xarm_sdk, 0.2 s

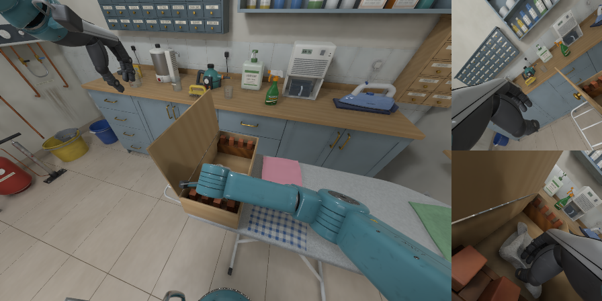R 445 52 915, -1 1 -100, 98 -20 -1, 21, tips 15 29 124, 21 65 125, 4 65 125. L 501 296 1268, 21 0 -98, -98 0 -21, 30, tips 15 -24 124, 21 -69 126, 4 -69 126. Base. Head 6 43. Camera 141 8 1396, 73 7 -68, 10 -99 0
right.set_servo_cartesian([444.7, 51.7, 914.5, -179.2, -0.2, 78.2])
right.set_gripper_position(185)
right.move_thumb(14.9, 28.8, 124.1)
right.move_index(21.1, 64.6, 125.0)
right.move_middle(3.9, 64.8, 125.1)
left.set_servo_cartesian([500.5, 295.6, 1268.1, -168.0, -0.3, -90.0])
left.set_gripper_position(267)
left.move_thumb(14.8, -24.2, 124.5)
left.move_index(21.3, -69.4, 125.8)
left.move_middle(3.7, -69.5, 125.8)
base.move(0.0, 0.0, 0.0)
head.move(5.8, 43.1)

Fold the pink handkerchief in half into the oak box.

right.set_servo_cartesian([445.8, 50.8, 925.5, -179.1, -0.1, 78.3])
right.set_gripper_position(221)
right.move_thumb(14.9, 26.6, 124.0)
right.move_index(21.1, 66.7, 125.0)
right.move_middle(3.9, 66.2, 125.1)
left.set_gripper_position(270)
left.move_thumb(14.9, -24.4, 124.5)
left.move_index(21.2, -68.8, 125.7)
left.move_middle(3.8, -69.5, 125.7)
